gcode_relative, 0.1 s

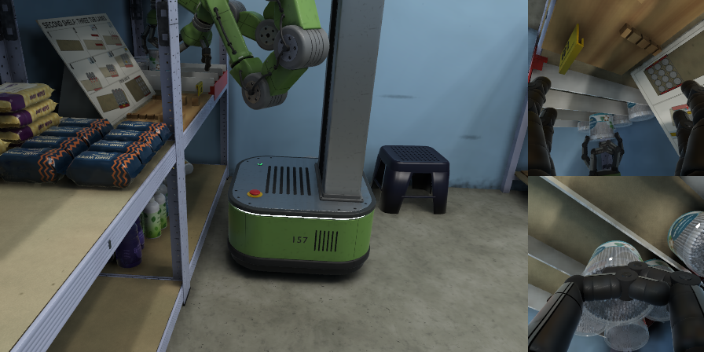R 547 -357 608, 2 -3 -100, 82 57 0, 0, tips 18 27 96, 18 -4 118, -18 49 147, -18 -49 147. L 392 -85 610, 45 -43 -78, 79 59 13, 126, tips 18 74 147, 18 -74 147, -18 -74 147, -18 74 147. Base. Camera 68 1320 817, 4 -92 -39, -100 -5 3

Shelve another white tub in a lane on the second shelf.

T1 G91 G1 X0.5 Y0.4 Z-9.7
